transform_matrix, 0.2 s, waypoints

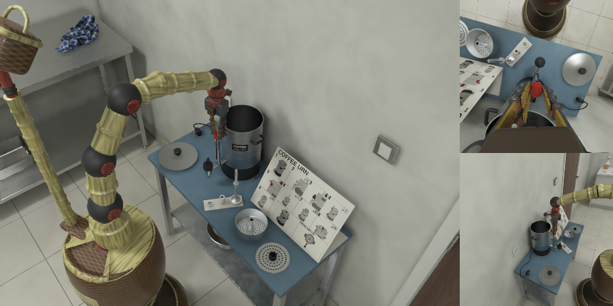R 588 -109 314, -1 0 -100, -2 100 0, 29. Base. Camera -474 -905 1557, 57 39 -72, 57 -82 0
matrix: -1.000 -0.017 -0.005 0.588 -0.017 1.000 -0.001 -0.109 0.005 -0.001 -1.000 0.314; gripper: 0.029
base: 0.000 0.000 0.000

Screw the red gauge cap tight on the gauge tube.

matrix: -1.000 -0.006 -0.003 0.588 -0.006 1.000 -0.004 -0.109 0.003 -0.004 -1.000 0.314; gripper: 0.046
base: 0.001 0.000 0.000
